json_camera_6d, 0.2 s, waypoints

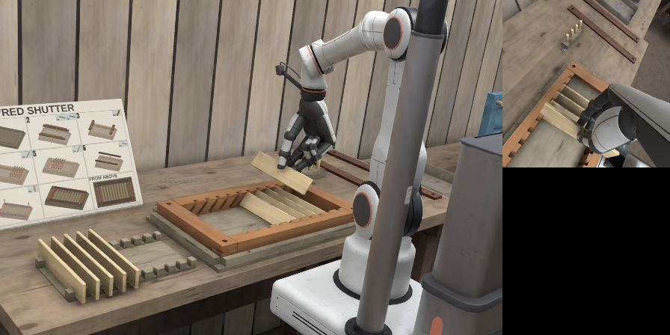R 93 -7 1740, -53 84 -3, 59 40 71, 3, tips 21 54 177, 34 79 178, 8 78 178, -15 61 80, -31 59 73. Base. Camera 725, 11 -94 -33
{"arm": {"position": [0.093, -0.007, 1.740], "rotation": [-0.610, -0.358, 0.707, 0.585, 0.398, 0.707], "gripper": 0.003, "thumb": [0.021, 0.054, 0.177], "index": [0.034, 0.079, 0.178], "middle": [0.008, 0.078, 0.178], "ring": [-0.015, 0.061, 0.080], "little": [-0.031, 0.059, 0.073]}, "base": [0.000, 0.000, 0.000]}

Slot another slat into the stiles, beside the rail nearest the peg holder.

{"arm": {"position": [0.126, -0.008, 1.780], "rotation": [-0.605, -0.360, 0.710, 0.568, 0.429, 0.702], "gripper": 0.000, "thumb": [0.022, 0.064, 0.173], "index": [0.033, 0.074, 0.176], "middle": [0.008, 0.072, 0.176], "ring": [-0.015, 0.062, 0.079], "little": [-0.030, 0.058, 0.073]}, "base": [0.000, 0.001, 0.000]}
